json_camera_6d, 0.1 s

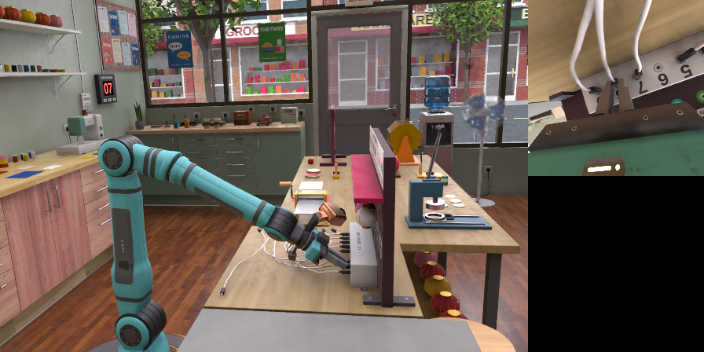R 239 264 1376, 85 53 7, 16 -37 91, 10. Camera 611, -4 -98 -22
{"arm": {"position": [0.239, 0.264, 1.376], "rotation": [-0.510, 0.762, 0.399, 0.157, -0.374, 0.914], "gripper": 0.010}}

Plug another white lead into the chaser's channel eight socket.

{"arm": {"position": [0.240, 0.264, 1.375], "rotation": [-0.511, 0.761, 0.399, 0.157, -0.374, 0.914], "gripper": 0.022}}
